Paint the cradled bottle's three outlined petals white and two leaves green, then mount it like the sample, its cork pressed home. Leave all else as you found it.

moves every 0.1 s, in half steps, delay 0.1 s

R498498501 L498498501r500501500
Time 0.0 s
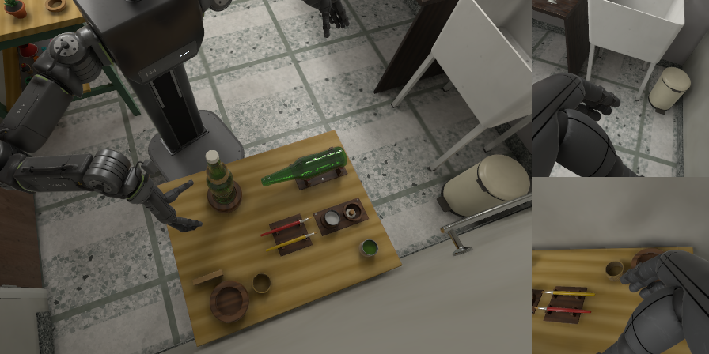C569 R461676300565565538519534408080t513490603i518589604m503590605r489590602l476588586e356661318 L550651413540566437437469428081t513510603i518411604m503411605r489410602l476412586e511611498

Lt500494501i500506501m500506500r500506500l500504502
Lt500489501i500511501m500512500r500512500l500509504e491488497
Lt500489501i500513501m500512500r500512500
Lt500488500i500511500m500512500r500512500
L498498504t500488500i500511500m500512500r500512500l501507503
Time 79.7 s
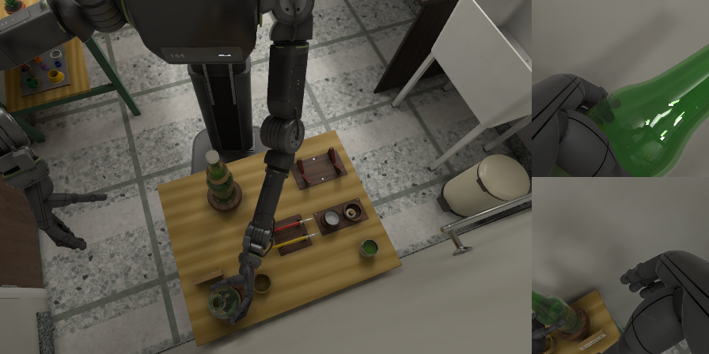C569 R421643282575565492461534415080t513490603i518589604m503590605r489590602l476588586e348628359 L478712244418495443443500582081t513510603i518412605m503420606r489420603l476409584e516679351

L505498507t500507496i500488493m500485496r500486496l499490492
L517498515t500513492i500483487m501486495r500483493l498488488
L534498525t500514490i500486490m501485493r500489494
L551496538t500510492r500491495
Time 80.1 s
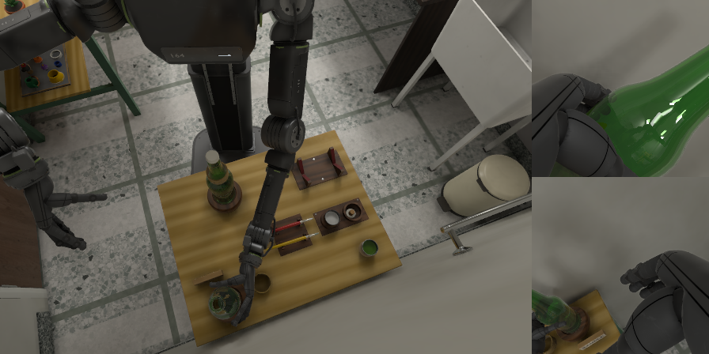C569 R421643282575565492461534415080t513490603i518589604m503590605r489590602l476588586e348628359 L478712245418495443443500582081t513516601i517404601m503410604r489409601l476402578e517680352

L563496546t501500501i500507504m500500501r500501501l501503503
L570500552504500495500t499498503i500503502m500498499r500497499l500501501
L569504550508500487500t499501499i500503502m500499499r500499499
L554508540515498480500t499499500i500501501l501501502
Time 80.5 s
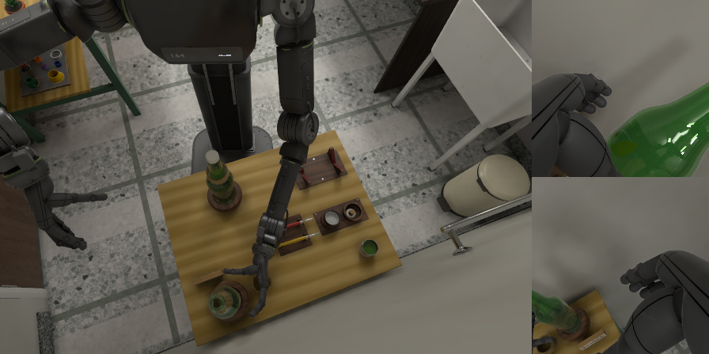C569 R421643282575565492461534415080t513490603i518589604m503590605r489590602l476588586e348628359 L487712251418495443442499582081t514525595i518397596m504401600r489400597l475397572e529687362

L538510527521498474500t500497500i500502501m500501500r501500500l502505506
L527512518523498470500t500488505i500507503m500504501
L525514515523496467500t500498501i500502501m500501500r500501501l500501501
L525514515525496466500t500497501i500502501m500501500l500502502
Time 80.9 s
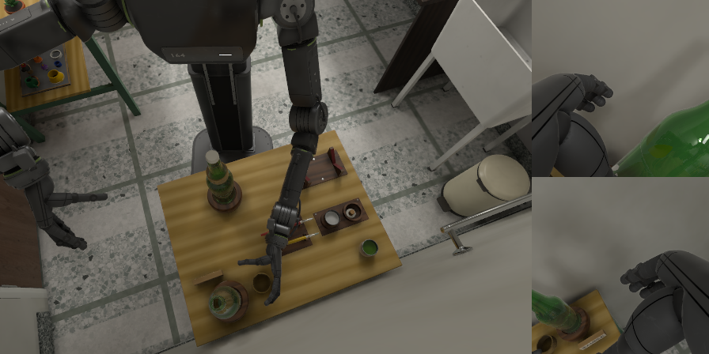C569 R421643282575565492461534415080t513490603i518589604m503590605r489590602l476588586e348628359 L497714257420515442441499581081t513521597i517400597m504400599r490399596l476401577e536691371

L525514515525496466500t500494503i500503502m500502501r500501501l500502502
L525514515525496466500t500501501i500499500m500498500
L522514514525496466500t500495503i500502501m500501501r500502501
L522516514526496467500t500504499i500499500m500500501l500501501
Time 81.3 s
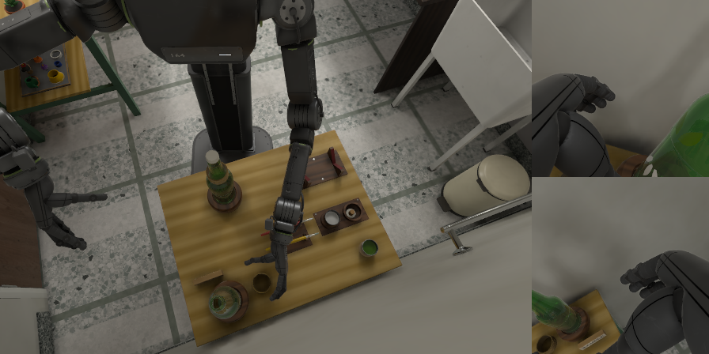C569 R421643282575565492461534415080t513490603i518589604m503590605r489590602l476588586e348628359 L501718259427540445439499579081t512515600i517403599m504402600r490400597l476403579e534693375

L521516512524496469500t500498501i500501501l500501501
L522518511524496469500t500491502i500505502m500503501
L522520511523496470500t500502499i501500500m500501500e499496488
L516530509516498477500i500499500e508492487
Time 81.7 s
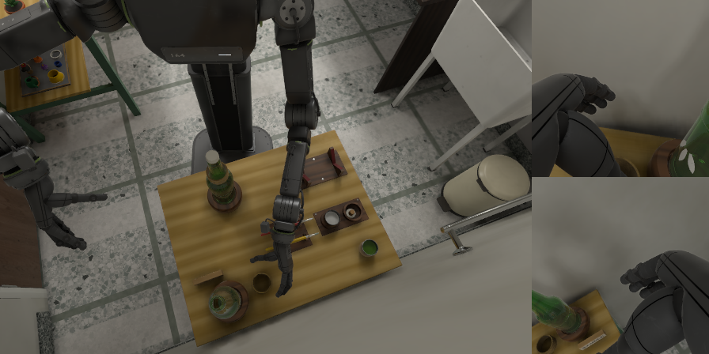C569 R421643282575565492461534415080t513490603i518589604m503590605r489590602l476588586e348628359 L505722261438561451437499578081t512515601i517404600m504402601r489401597l476404580e532694376

L509536506508498487500i500497499m500499500e514492488
L504528502
hold
L499504503
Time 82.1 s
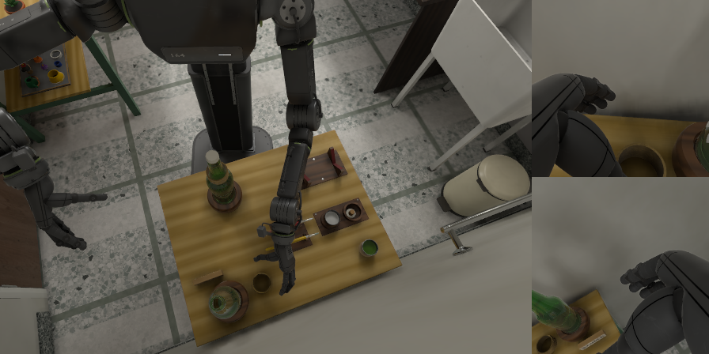C569 R421643282575565492461534415080t513490603i518589604m503590605r489590602l476588586e348628359 L507727262446571455436500577081t512518599i518403600m504403601r489401597l476404580e533693374

hold
hold
hold
L501498502t500499500i500501501r500502501
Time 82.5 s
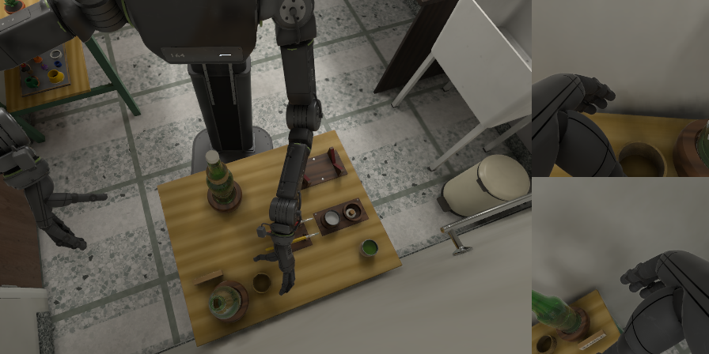C569 R421643282575565492461534415080t513490603i518589604m503590605r489590602l476588586e348628359 L507728263446571455436500577081t512518599i518403599m504402601r489401597l476404580e533693374

Lt500497502i501504503m500502502r500516503l500506504
Lt500494503i502506504m501505503r500549494l502533510
Lt500493504i502507504m502507504r502561469l505557494
Lm502506503r502545459l505555470
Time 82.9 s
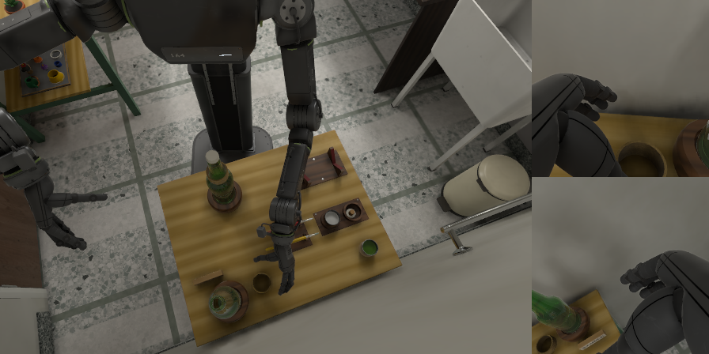C569 R421643282575565492461534415080t513490603i518589604m503590605r489590602l476588586e348628359 L507728262446571455436500577081t512516601i519406602m504404602r489421600l477414586e533693374

Lm501504502r502519467l504531464
Lr501503486l501507474
Ll500500492
L501500502t500498501i500503501m500503500r500500496l501500496
